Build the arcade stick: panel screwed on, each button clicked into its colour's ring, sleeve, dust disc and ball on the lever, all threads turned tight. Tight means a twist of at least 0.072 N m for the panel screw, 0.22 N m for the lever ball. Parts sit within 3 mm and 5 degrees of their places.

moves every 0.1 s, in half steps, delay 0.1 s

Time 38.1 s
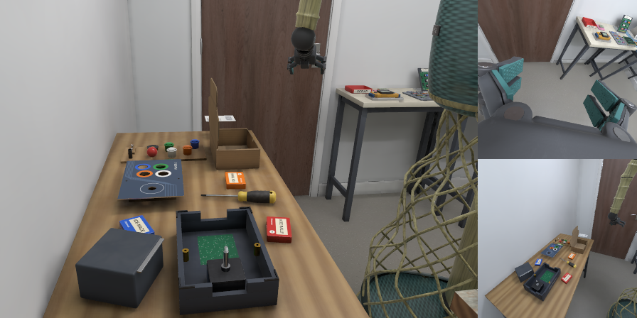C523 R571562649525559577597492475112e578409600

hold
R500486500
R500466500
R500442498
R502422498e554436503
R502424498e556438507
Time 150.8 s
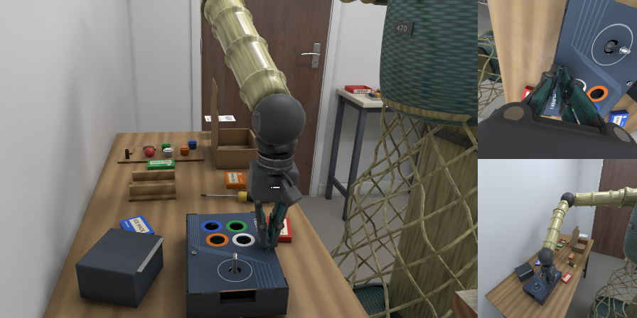C523 R517601404499600507400500493008e487482498

hold
hold
R500498500
hold
hold
R502504500
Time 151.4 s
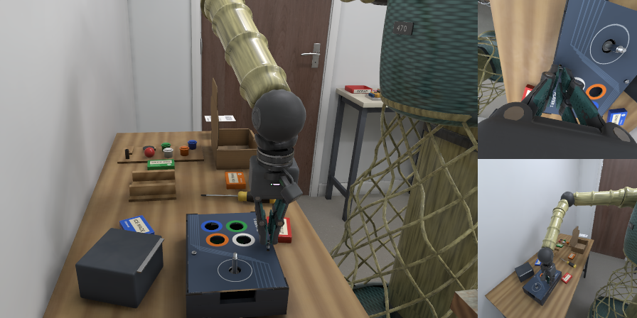C523 R517600404499600508400500493008e487482499

R500506502
R500510502e498510502
R500510500e500512500
R500512500
R500516500
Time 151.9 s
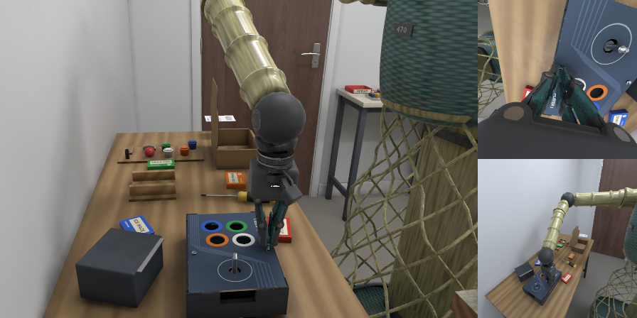C523 R517602404499600507400500493008e487483499

R500518500
hold
hold
hold
R500508502
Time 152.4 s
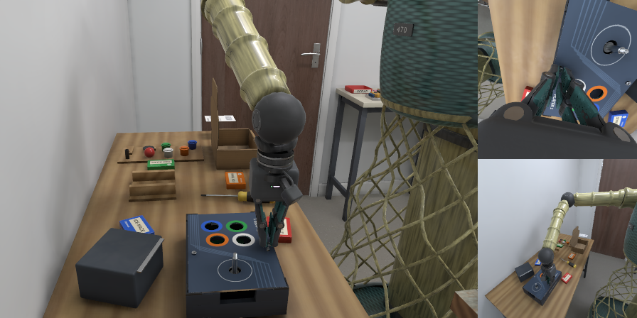C523 R517602404499600506400500493008e487483499

R500500502
R500494504
R500488502e497498506
R500488500e496498506
hold
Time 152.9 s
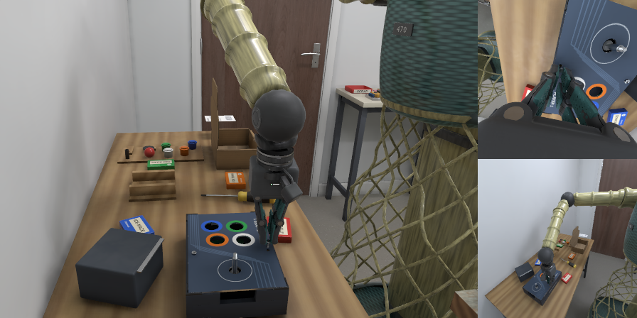C523 R517600404499600507400500493008e487482499

R502500500
hold
hold
hold
R500504498
R498510496
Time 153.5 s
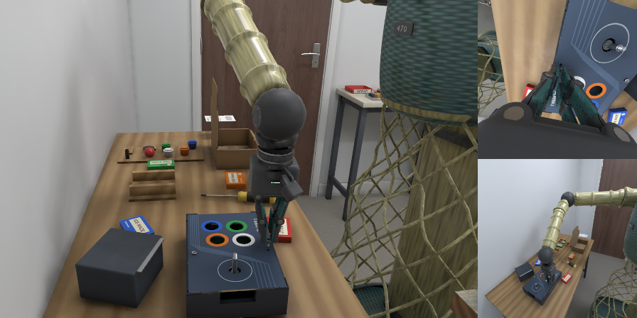C523 R517600404499600507400500493008e487482499

R500514496
R500512498
R500512500
R500514502
hold
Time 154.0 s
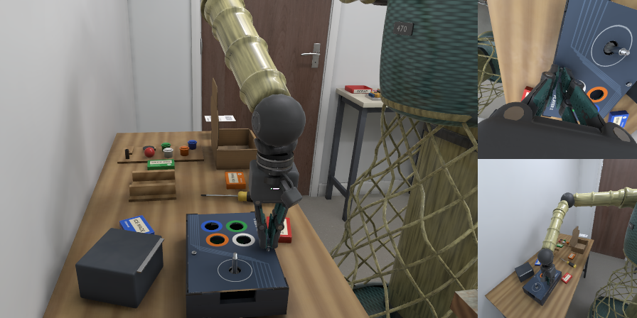C523 R517602403499600507400500493008e487483498

hold
R500498502
R500488502
R500486500
Re498500504
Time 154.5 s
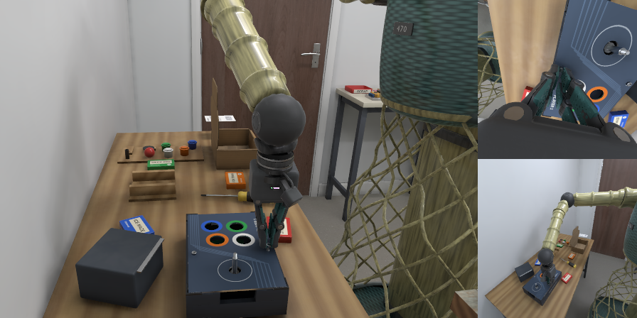C523 R517601404499600507400500493008e487482498

R500498500
hold
hold
hold
R502502504
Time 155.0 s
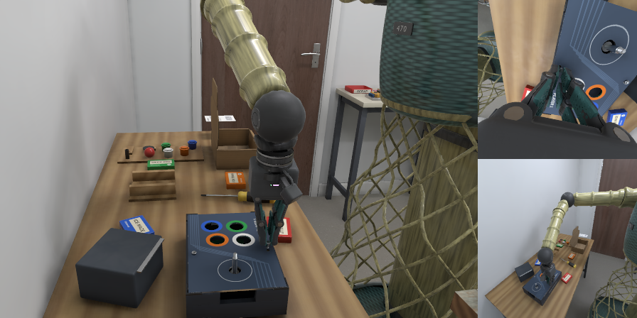C523 R517601404499600508400500493008e487482499

R501504508
R499508506
R500510502
R502512500
R502516500
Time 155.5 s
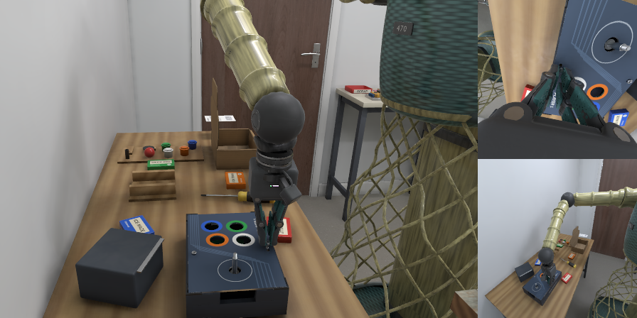C523 R517602405499600507400500493008e487483499

hold
hold
R500508500
R502500500
R502494500
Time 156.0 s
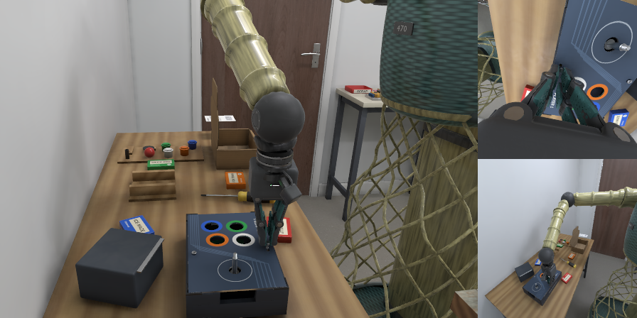C523 R517602405499600507400500493008e487482499

R502488500e497500506
R500488500e497498508
hold
hold
hold
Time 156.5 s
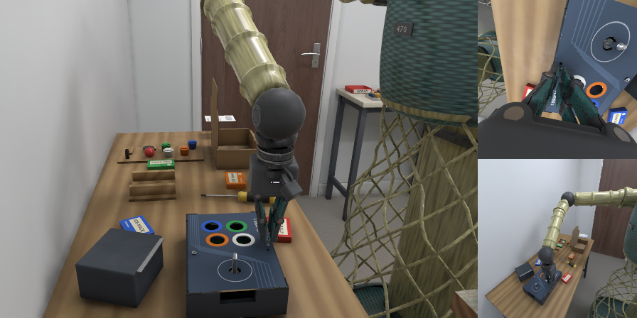C523 R517600405500600507400500493008e487482500

R502504496
R504510496
R502512496
R500512498
R500512500
